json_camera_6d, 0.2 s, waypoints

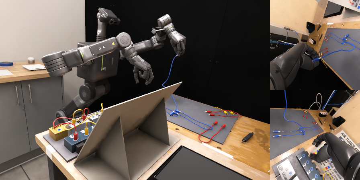R 37 -46 845, -4 90 43, 98 12 -15, 34, tips 15 22 124, 24 71 126, 6 71 125, -10 40 66, -22 39 59. L 278 -232 1030, 31 83 46, -41 -32 85, 9, tips 14 -34 124, 24 -57 126, 6 -59 125, -10 -42 56, -22 -42 51. Base. Camera 1292, 8 -95 -32
{"right": {"position": [0.037, -0.046, 0.845], "rotation": [0.184, -0.413, 0.892, 0.982, 0.116, -0.149], "gripper": 0.034, "thumb": [0.015, 0.022, 0.124], "index": [0.024, 0.071, 0.126], "middle": [0.006, 0.071, 0.125], "ring": [-0.010, 0.040, 0.066], "little": [-0.022, 0.039, 0.059]}, "left": {"position": [0.278, -0.232, 1.030], "rotation": [-0.856, 0.453, -0.249, -0.415, -0.315, 0.854], "gripper": 0.009, "thumb": [0.014, -0.034, 0.124], "index": [0.024, -0.057, 0.126], "middle": [0.006, -0.059, 0.125], "ring": [-0.010, -0.042, 0.056], "little": [-0.022, -0.042, 0.051]}, "base": [0.000, 0.000, 0.000]}

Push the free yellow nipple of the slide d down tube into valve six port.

{"right": {"position": [0.081, -0.038, 0.875], "rotation": [0.087, -0.342, 0.936, 0.995, 0.077, -0.064], "gripper": 0.034, "thumb": [0.015, 0.022, 0.124], "index": [0.024, 0.071, 0.126], "middle": [0.006, 0.071, 0.125], "ring": [-0.010, 0.040, 0.066], "little": [-0.021, 0.039, 0.059]}, "left": {"position": [0.285, -0.269, 1.038], "rotation": [-0.853, 0.490, -0.181, -0.370, -0.324, 0.871], "gripper": 0.000, "thumb": [0.016, -0.045, 0.121], "index": [0.023, -0.051, 0.124], "middle": [0.006, -0.055, 0.123], "ring": [-0.011, -0.041, 0.057], "little": [-0.021, -0.041, 0.052]}, "base": [0.000, 0.000, 0.000]}
